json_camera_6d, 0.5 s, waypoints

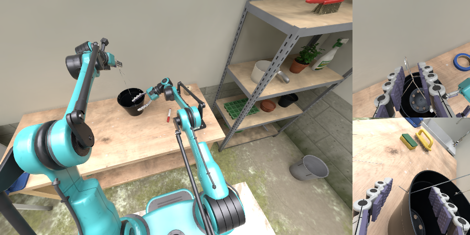R -275 -92 972, -83 54 12, -53 -84 11, 65. L -345 -307 797, 3 -19 98, 100 -3 -4, 25. Camera 886, 0 -59 -80
{"right": {"position": [-0.275, -0.092, 0.972], "rotation": [-0.162, -0.030, -0.986, -0.532, -0.839, 0.113], "gripper": 0.065}, "left": {"position": [-0.345, -0.307, 0.797], "rotation": [-0.040, -0.981, -0.189, 0.999, -0.033, -0.036], "gripper": 0.025}}

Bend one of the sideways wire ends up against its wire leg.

{"right": {"position": [-0.282, -0.087, 0.973], "rotation": [-0.167, -0.032, -0.985, -0.532, -0.838, 0.117], "gripper": 0.065}, "left": {"position": [-0.344, -0.308, 0.805], "rotation": [-0.040, -0.981, -0.190, 0.999, -0.034, -0.036], "gripper": 0.000}}
